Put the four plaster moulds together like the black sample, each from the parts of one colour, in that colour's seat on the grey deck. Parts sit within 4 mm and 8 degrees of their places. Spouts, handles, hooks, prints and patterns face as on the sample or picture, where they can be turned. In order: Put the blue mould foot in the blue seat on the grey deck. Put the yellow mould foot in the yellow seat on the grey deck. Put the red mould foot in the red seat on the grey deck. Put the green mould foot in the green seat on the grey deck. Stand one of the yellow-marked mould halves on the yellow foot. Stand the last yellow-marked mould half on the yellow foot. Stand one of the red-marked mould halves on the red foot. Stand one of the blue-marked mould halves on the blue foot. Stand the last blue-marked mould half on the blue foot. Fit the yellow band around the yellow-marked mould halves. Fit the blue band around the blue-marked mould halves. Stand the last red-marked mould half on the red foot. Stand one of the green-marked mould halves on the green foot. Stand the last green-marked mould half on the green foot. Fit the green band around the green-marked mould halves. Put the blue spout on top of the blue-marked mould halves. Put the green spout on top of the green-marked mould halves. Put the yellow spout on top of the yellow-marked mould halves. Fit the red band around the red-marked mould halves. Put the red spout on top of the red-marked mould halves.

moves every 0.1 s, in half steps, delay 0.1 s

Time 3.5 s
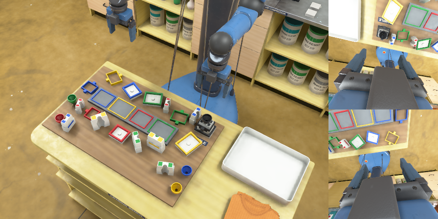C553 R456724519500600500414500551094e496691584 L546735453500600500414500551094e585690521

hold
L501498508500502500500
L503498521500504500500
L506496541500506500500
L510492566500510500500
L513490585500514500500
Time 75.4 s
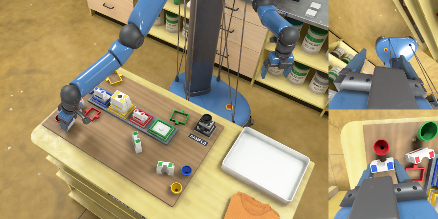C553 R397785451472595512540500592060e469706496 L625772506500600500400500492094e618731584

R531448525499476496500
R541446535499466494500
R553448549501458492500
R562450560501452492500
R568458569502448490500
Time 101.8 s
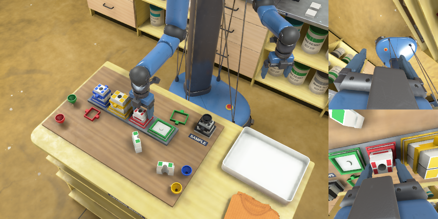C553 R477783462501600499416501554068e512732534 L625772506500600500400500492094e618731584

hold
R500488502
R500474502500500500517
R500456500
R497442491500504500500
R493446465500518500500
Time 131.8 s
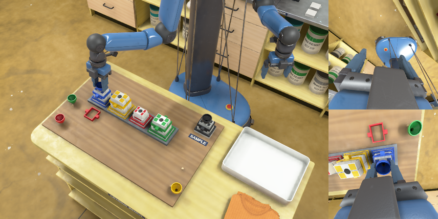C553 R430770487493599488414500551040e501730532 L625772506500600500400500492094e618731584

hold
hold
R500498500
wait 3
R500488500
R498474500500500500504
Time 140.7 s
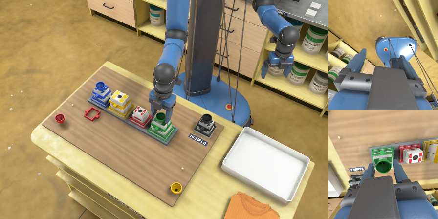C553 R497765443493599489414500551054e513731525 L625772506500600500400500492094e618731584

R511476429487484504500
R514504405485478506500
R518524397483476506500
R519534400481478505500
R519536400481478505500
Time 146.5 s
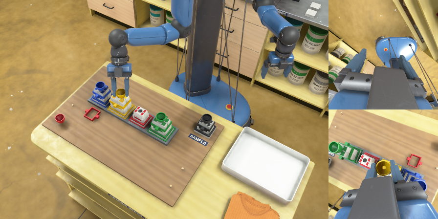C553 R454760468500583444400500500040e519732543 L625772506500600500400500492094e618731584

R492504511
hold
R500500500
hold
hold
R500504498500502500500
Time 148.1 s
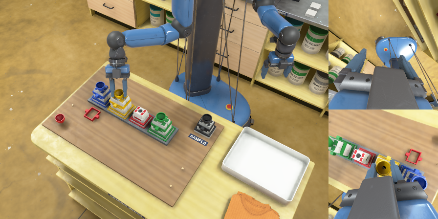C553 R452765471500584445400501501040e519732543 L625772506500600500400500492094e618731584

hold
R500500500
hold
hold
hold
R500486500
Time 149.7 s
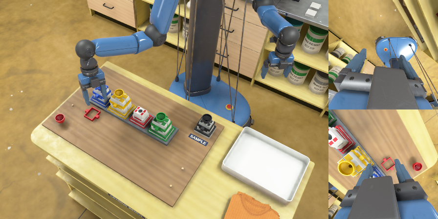C553 R428766463505596473417489445064e491727524 L625772506500600500400500492094e618731584

R461582502528454512500
R472576514527460510500
R483564522521468507500
R493546521513480506500
R498526516510488503500
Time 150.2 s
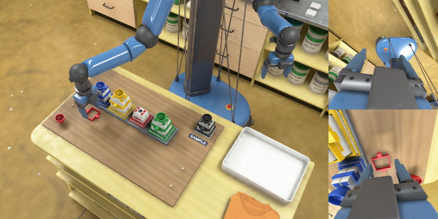C553 R419786465502600497444498417064e482722515 L625772506500600500400500492094e618731584

R501512508
hold
hold
R500506502
R500512502502500502500
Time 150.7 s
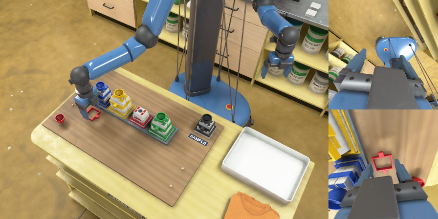C553 R419788466501600500447500415064e482722515 L625772506500600500400500492094e618731584

R502516502
R502518500500500500489
R500514500
R498508500
hold
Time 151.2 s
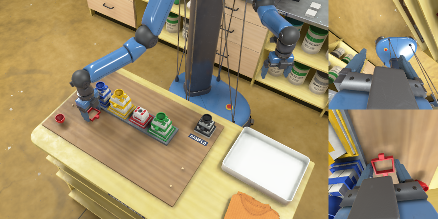C553 R419792467500600500447500415064e482722515 L625772506500600500400500492094e618731584

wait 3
R500500500500500500496
hold
hold
R500486500
R503470496500504500500
R515456478496516499500
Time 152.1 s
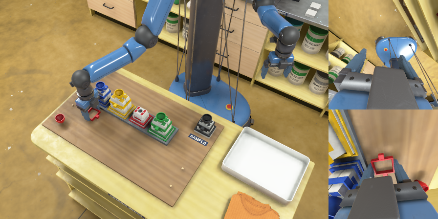C553 R419792467500600500447500415056e482722515 L625772506500600500400500492094e618731584

R532446460494530499500
R547448455494542497500
R560456454494550497500
R567464458495554495500
R568470464495554495500
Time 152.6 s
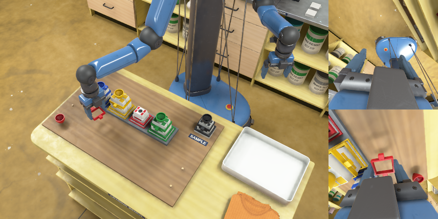C553 R429779457500600496423498436056e487724514 L625772506500600500400500492094e618731584

R569472470497554493500
R570474476499554494500
R571476485501554494500
R572480493501554494500
R572484503503554494500
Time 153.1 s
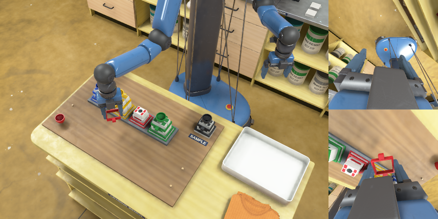C553 R449771450502600493401501483056e496727516 L625772506500600500400500492094e618731584

R571488513507554497500
R567496522509556497500
R564504530508554499500
R552510528506546501500
R539514522506538501500
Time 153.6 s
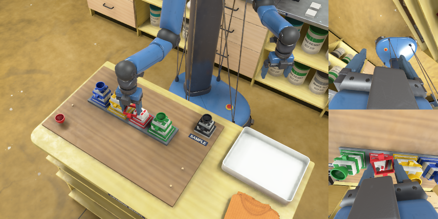C553 R468769455501600498406502535056e506730523 L625772506500600500400500492094e618731584

R526514514504526501500
R515508506502516500500
R506504503
hold
hold
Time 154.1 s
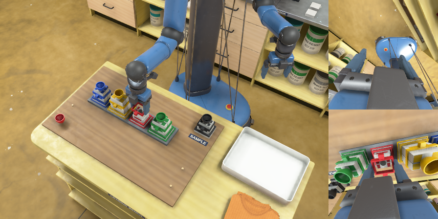C553 R475772458500600501416500555056e509731528 L625772506500600500400500492094e618731584

hold
R500506500498500502490
R500514500
R500524500
R500530500
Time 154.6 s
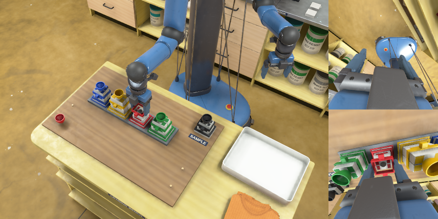C553 R475774458499600500416500554056e509731529 L625772506500600500400500492094e618731584

R500526502
R500522500
R500520500
R500520500
R500522502
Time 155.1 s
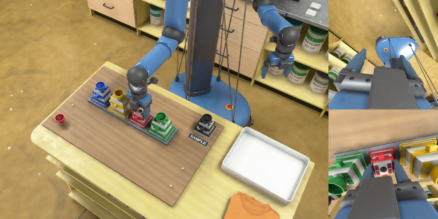C553 R475779458500600500416500554056e510731529 L625772506500600500400500492094e618731584

R500526502
R500528502
hold
hold
R500514500500500502505
R500504500500500502515
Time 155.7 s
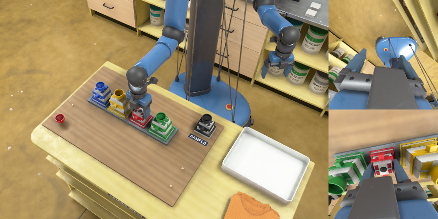C553 R475779458500600499416500554056e509731529 L626772507500600500400500492094e618731584

R500502500
hold
hold
hold
hold
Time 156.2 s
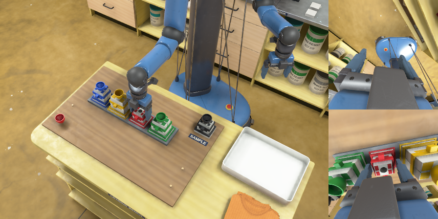C553 R475780458500600499416500554071e510731529 L625772506500600500400500492094e618731584

hold
hold
R500486500
R498470500498500500496
R490450497
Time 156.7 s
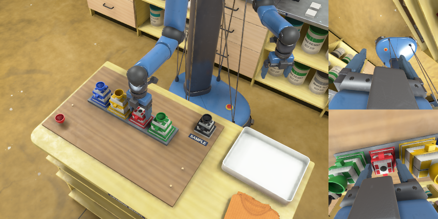C553 R475778458499600499416500554071e510731530 L625772506500600500400500492094e618731584

R475436492498498502500
R446440484495498505500
R420456482495496507496
R403480487493496507500
R396502494493498507495
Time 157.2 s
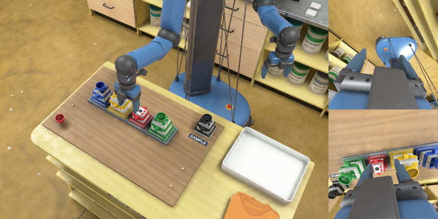C553 R461764454496600495415499552063e505730523 L625772506500600500400500492094e618731584

R395514500493498505500
R396520504493498505500
R396522506493500505500
R398524507493500505500
R398524507491500505500
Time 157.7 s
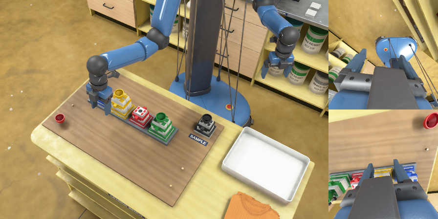C553 R432768454492599488414499551058e493726517 L625772506500600500400500492094e618731584

R398524507491500505500
R398526507493500507500
R398526505493500507500
R400528505493500505500
R404528506493500505500
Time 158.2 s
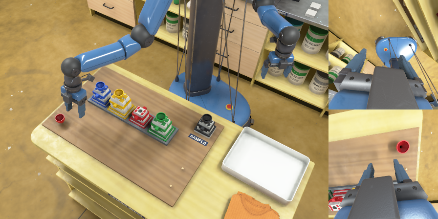C553 R403775456488597481414499551058e478719513 L625772506500600500400500492094e618731584

R421526502493500503500
R441522501493500503500
R464516501
R480510499498500502500
R492504499
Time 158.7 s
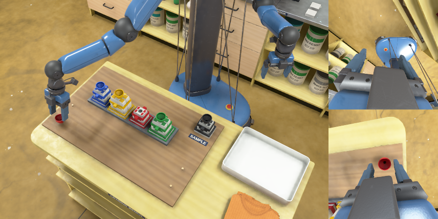C553 R386781456486596476414500551058e462708509 L625772506500600500400500492094e618731584

hold
hold
R502510500
R502518500
R500524500
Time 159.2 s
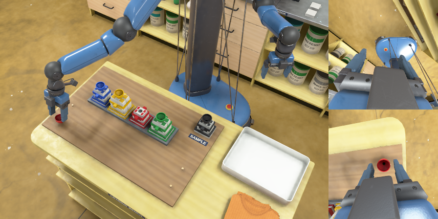C553 R386783456486596476414500551058e461707509 L625772506500600500400500492094e618731584

R500526500502500500477
R500520500
R500510500500500500500
hold
hold
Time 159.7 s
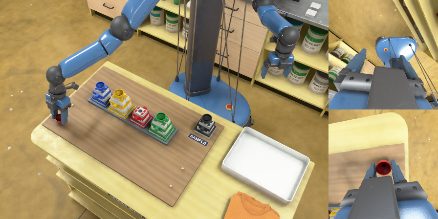C553 R386788456486596477414500551040e459705508 L625772506500600500400500492094e618731584

R500500500
hold
R500500500500500500493
R500500500500500500504
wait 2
R500490500500500500505
R502478500
R514464500
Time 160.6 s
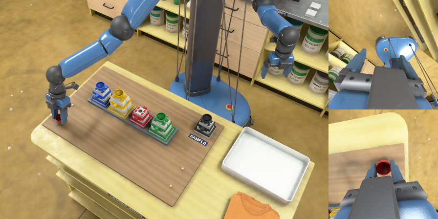C553 R386787456486596476414500551040e459705508 L625772506500600500400500492094e618731584

R531452499
R555454496
R578460494498500500500
R594468494
R598472495498498498500
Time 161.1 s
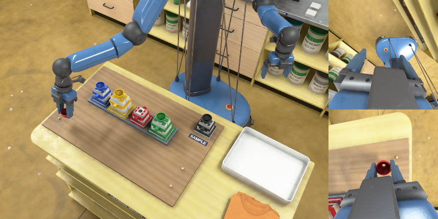C553 R397776455486596476414500551040e473717513 L625772506500600500400500492094e618731584

R600476493
R600478491498498500500
R600480493
R602480493498498500500
R602480493
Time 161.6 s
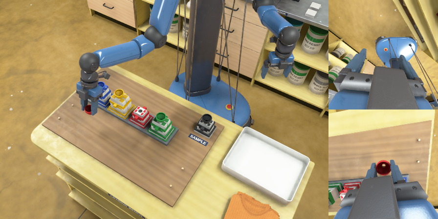C553 R424769454486596475413500550040e493727521 L625772506500600500400500492094e618731584

R600482493498500500500
R602484495
R602486497
R599494503
R596502509
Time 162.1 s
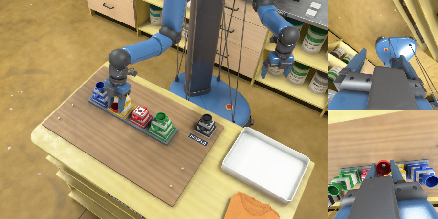C553 R453764453485595473413501550040e508731530 L625772506500600500400500492094e618731584

R581510512502500498500
R562514516504502499500
R543512513504502499500
R525508508
hold
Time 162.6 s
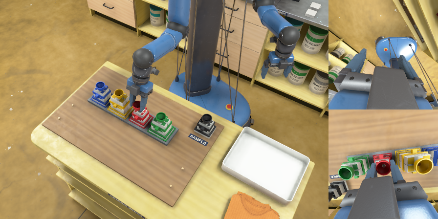C553 R473767457485596476414500551040e515732540 L625772506500600500400500492094e618731584

hold
hold
hold
R500504498500500498500
R502510498
R500516498
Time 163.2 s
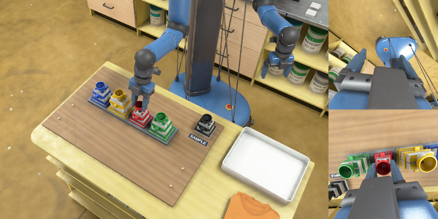C553 R474768457486596476414500551040e515732541 L625772506500600500400500492094e618731584

R500520500
R500516502
R500510500
R500504500
hold
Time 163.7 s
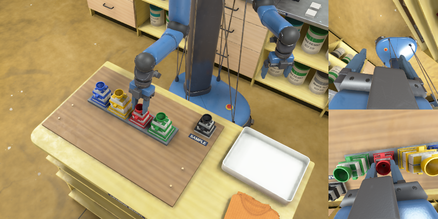C553 R474772457486596476414500551040e516732542 L625772506500600500400500492094e618731584

hold
R500502500500500500514
hold
hold
hold
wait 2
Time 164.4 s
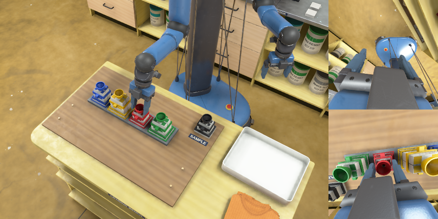C553 R474772457486596476414500551054e516732542 L625772506500600500400500492094e618731584

hold
hold
R500486500
R502472500
R516458504502496500500
R533452511502490500500
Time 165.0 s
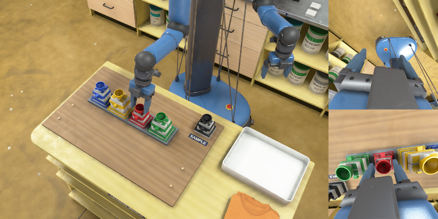C553 R474769457486596476414500551054e516732541 L625772506500600500400500492094e618731584

R562464520500482500500
R587484527500474500500
R596498531500470498500
R594506531500470498500
R581508526500474500500
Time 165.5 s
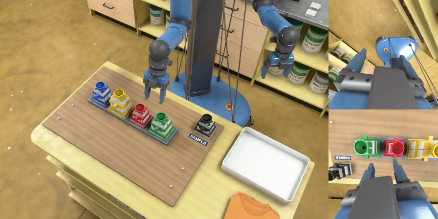C553 R492762463491596475406500533054e518731551 L625772506500600500400500492094e618731584

R566508520500480500500
R547506513500486498500
R527504508500492498500
R512502504500496498500
R504500501
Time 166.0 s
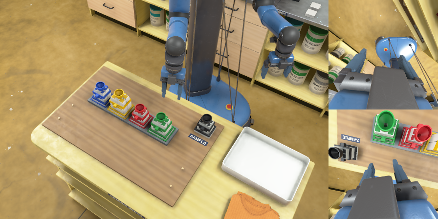C553 R508763469495596474401500517054e517730560 L625772506500600500400500492094e618731584

hold
hold
hold
hold
hold
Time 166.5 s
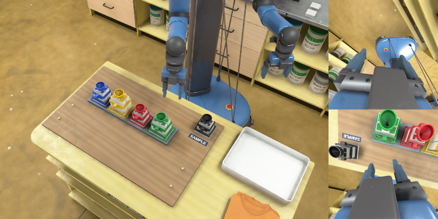C553 R509763469496596474401500516054e517730561 L625772506500600500400500492094e618731584

hold
hold
hold
hold
hold
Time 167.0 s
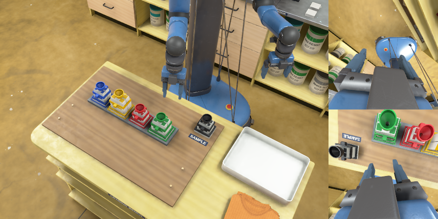C553 R509763469496596474401500517054e517730561 L625772506500600500400500492094e618731584

done
